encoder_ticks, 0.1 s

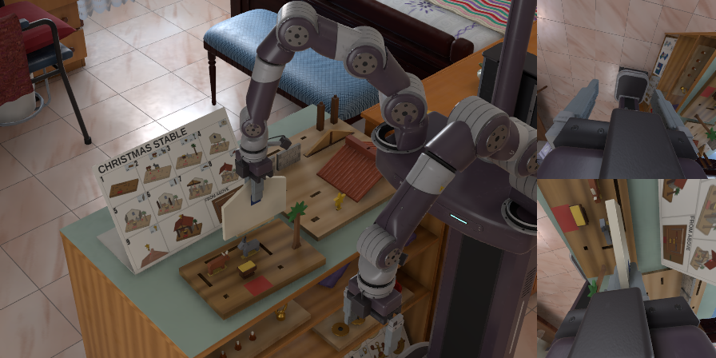R joints 44 38 17 111 -4 14 -36, 312 -433 181, -1 -1 -100, -7 -100 1, 14. L joints -6 43 -3 96 0 44 6, 510 143 293, 0 0 -100, 0 -100 0, 94. Torso joints 829. Base. Camera 1380 829 1523, -52 -59 -62, -75 66 0
2544,2484,2237,3310,2007,2207,1637,14,1984,2539,2009,3143,2048,2549,2112,94,829,0,0,2048

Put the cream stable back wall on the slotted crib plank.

2493,2555,2204,3201,2032,2273,1667,0,1984,2539,2009,3143,2048,2549,2111,94,829,0,0,2048
